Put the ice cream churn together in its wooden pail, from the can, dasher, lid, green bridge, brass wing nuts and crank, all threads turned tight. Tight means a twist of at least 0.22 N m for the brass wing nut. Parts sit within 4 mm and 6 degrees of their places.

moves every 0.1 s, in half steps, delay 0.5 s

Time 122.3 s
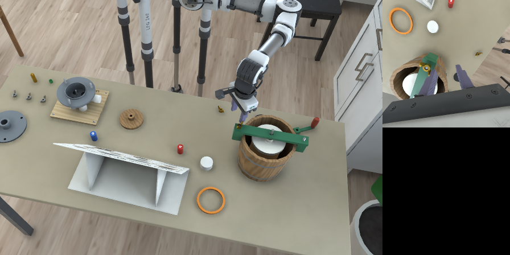C557 R559766434500600501453500589046e602717512

R462500472500470500500
R459502482500470500500
R460500494498470500500
R467500508500470500500
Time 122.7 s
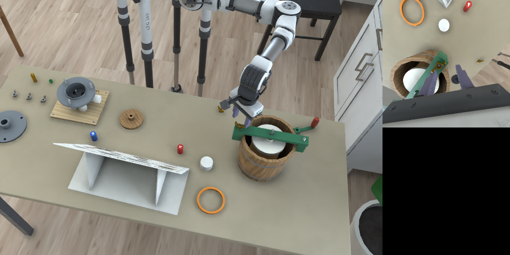C557 R559766427500600501435499576046e600716507

R476500521500470500500
R487500528500470500500
R498500532500470500500
R511500532500470500500
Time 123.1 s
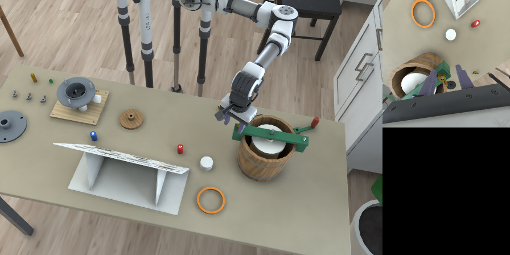C557 R552766421500600501420499560046e596715500

R520500528500470500500
R525498517500470500500
R530500505500470500500
R531500491500470500500
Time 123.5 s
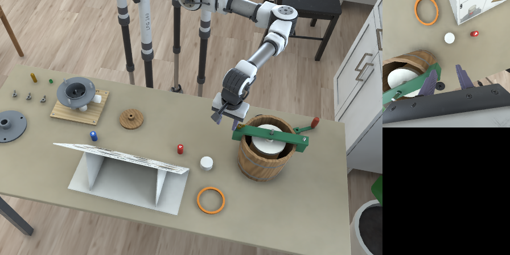C557 R547766424500600500409500541046e596715500

R530500479500468500500
R525500467500468500500
R517502457500470500500
R506502452500470500500
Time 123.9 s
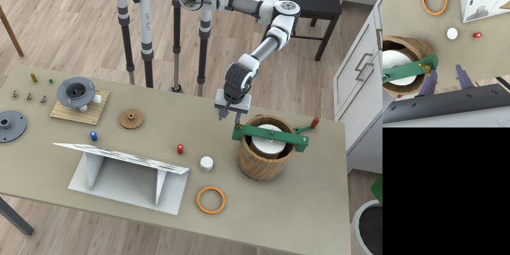C557 R550766429500600500402500520046e599714505

R496500451500470500500
R486500459500470498500
R479500468500470498500e479502468
R473500483498470500500e485508476
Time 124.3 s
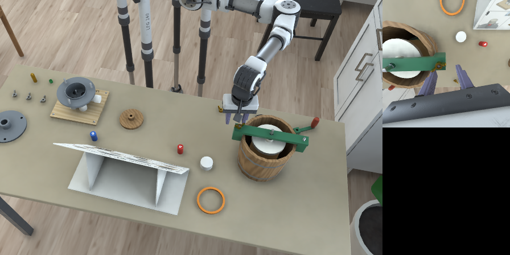C557 R556766426500600500400500498046e599714505

R470500495498470501500e493504488
R469500509500472500500
R472500520500472500500
R481500528500470500500
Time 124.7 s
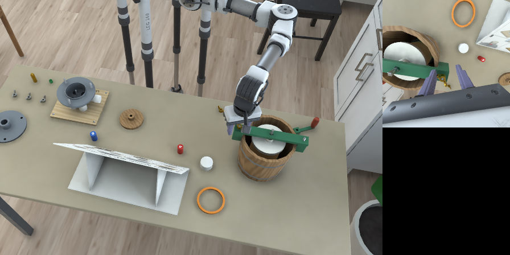C557 R556766416500600501403500476046e594713498

R492500531500468500500
R505500530500470500500
R516500527500470500500
R527500517500470500500
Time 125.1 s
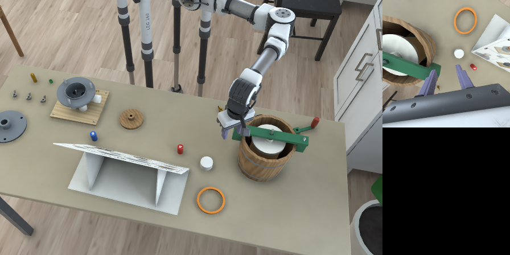C557 R550766415500600501410500455046e592713494

R535500507502470500500
R542500496502470500500
R545500485500468500500
R542500473500468500500
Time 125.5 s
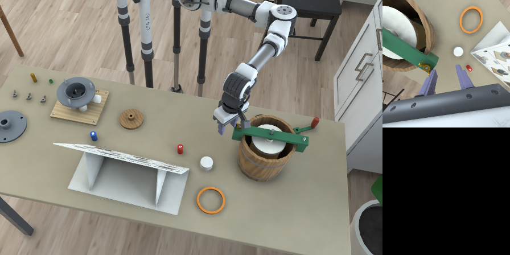C557 R548766420500600500422501437046e594712498

R535500468500470500500
R521502464500472500500
R511500464499470498500
R498500467499470498500
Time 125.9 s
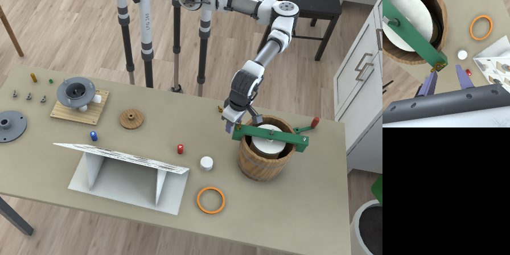C557 R554766422500600501438500422046e597712502

R486500474498470500500
R473500483500470500500
R467500494500470500500
R466500504500470500500
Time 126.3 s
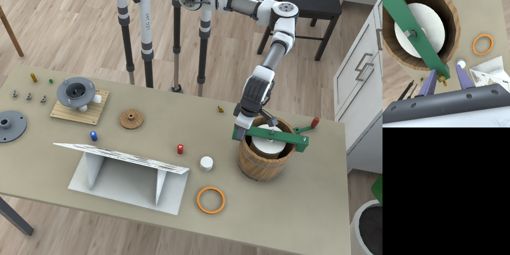C557 R561766416499600501457501410046e595712500

R470500513500470500500
R480502522500470500500
R491502529500470500500
R504500532500470500500
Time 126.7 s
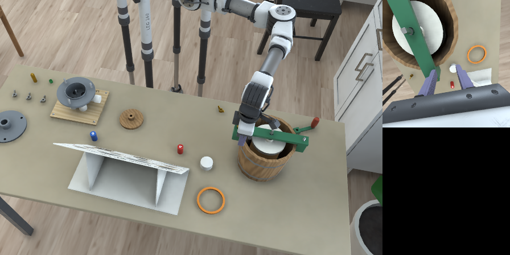C557 R559766411500600501478501403046e592711495

R516500533500470502500
R532500529500470502500e521506532
R542500523502470500500
R546500514502470500500
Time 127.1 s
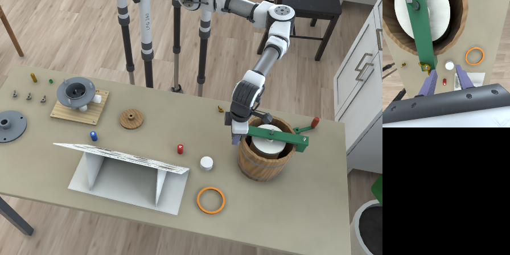C557 R553767413500600500499500400046e592710494

R541500508500472500500
R506504508500482500500
R471508509
R467506506
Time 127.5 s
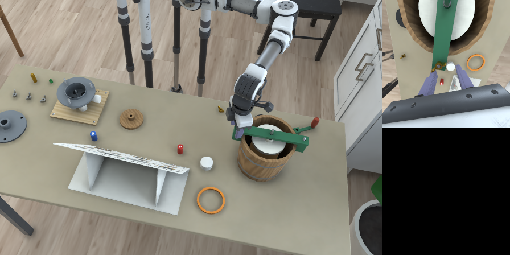C557 R556767419500600500521500402046e596710501

R485502502
hold
R500500500500500500500
R500500500500500500463
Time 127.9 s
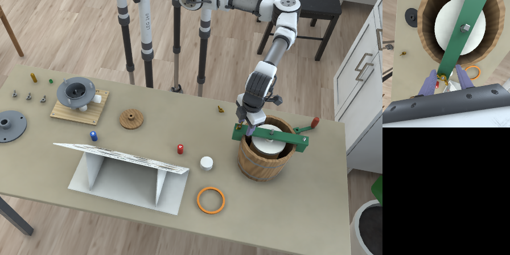C557 R563767422500600500539500408046e598710505

hold
hold
hold
hold
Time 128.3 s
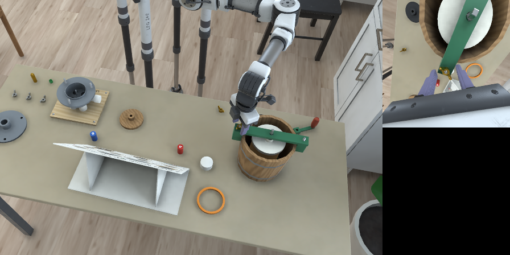C557 R559768422500600501539501408046e597710504

hold
hold
hold
R500500498500506500500
R500500498500544500500
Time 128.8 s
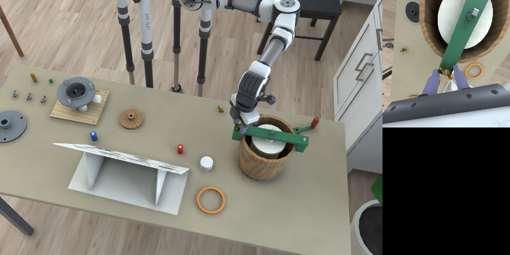C557 R558768422500600500539501408028e598710504

R500502500500586500500
R500502500500610500500
R500502500500614500500
R500502500500614500500
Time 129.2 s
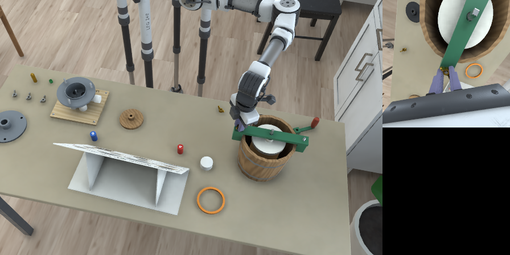C557 R558768423500600501539501408015e598710504

R500502500500614500500e502516500
R500502500500614500500
R500502500500606500500
R500502500500570500500
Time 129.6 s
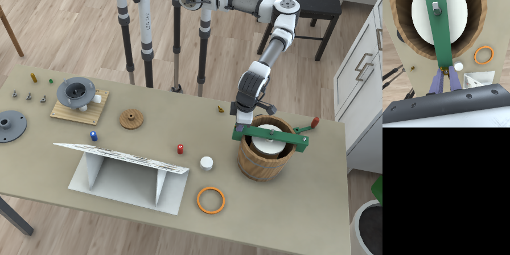C557 R558768423500600501479501402015e598711504

hold
hold
hold
R500502500500504500530
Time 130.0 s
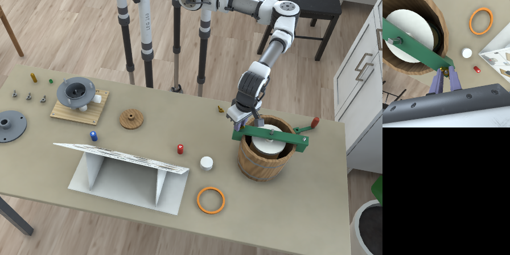C557 R558768423500600501415500447016e598714504

hold
R500502500500502500500
hold
hold
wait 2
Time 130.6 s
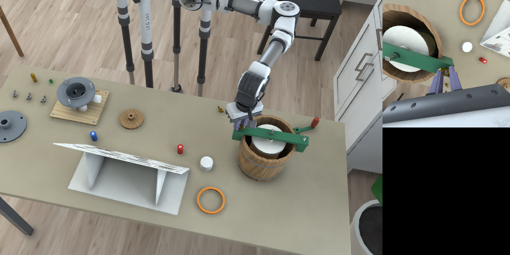C557 R558768423500600500406500466016e598714504

hold
hold
hold
R500484500
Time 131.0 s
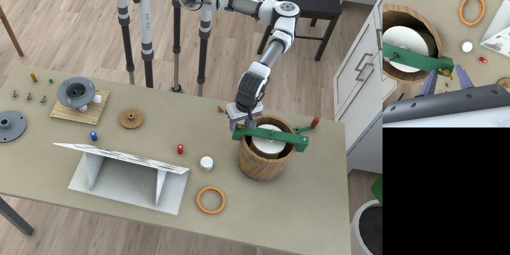C557 R558768423500600500406500466046e598714504

R500468502500500500494
R497456520
R495454544
R490468572500502500500
R487488594e529502567
R486504604500502500500
R486514604502502500500
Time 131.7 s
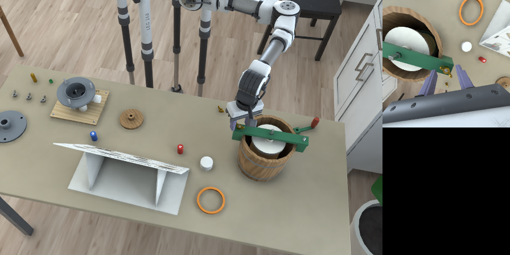C557 R558765423500600500406500466046e598712504

R487530600502504500500
R487546594
R490564582
R491576570501502502500
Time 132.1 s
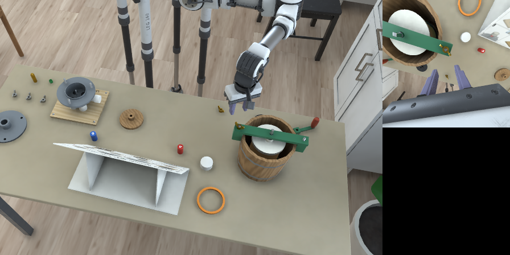C557 R557758436500600500406500467040e602710514

R492588556502504500500
R493594544500504500500
R495598538
R495598536500502500500e500554531
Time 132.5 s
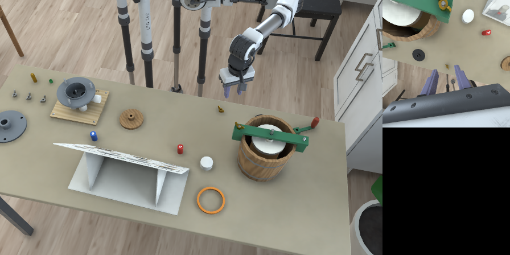C557 R554764457501600500405501469040e607713530

R496592532e498554526
R497582528500502500500
R499562522500502500500
R499542514
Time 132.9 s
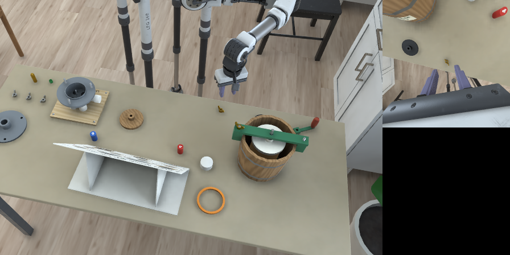C557 R552782469500600500404500471040e608721540

R498520508
hold
R500500500
hold
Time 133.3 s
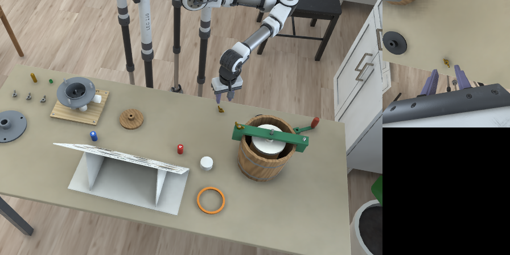C557 R551801476500600500404500472040e608732546

hold
hold
R500514500
R500532500
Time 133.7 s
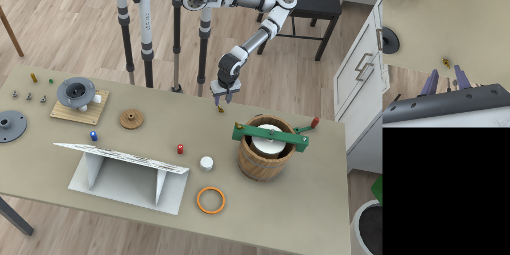C557 R551807478500600500404500473040e608734548

R500548500
R500556500
R500552500
R500540500
R500522500
hold
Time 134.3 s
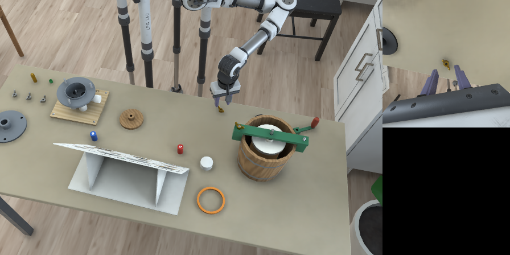C557 R551810478500600500404500473040e607736547

hold
R500498500500500500469
hold
hold
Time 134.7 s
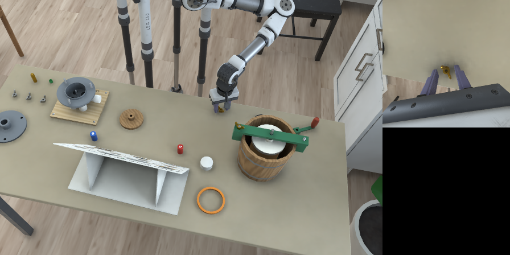C557 R551820478500600500404500473040e607741547

hold
hold
hold
hold
hold
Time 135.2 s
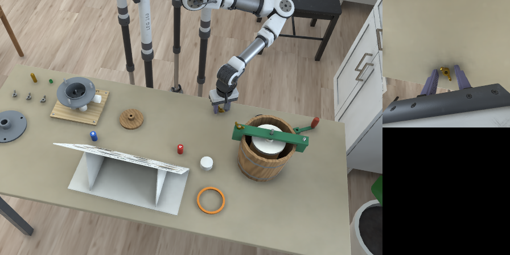C557 R551821478500600500404500473033e607741547

R500484500
R502464499
R511438488
R522420477e506462500
R534410465
R542408457500498500500
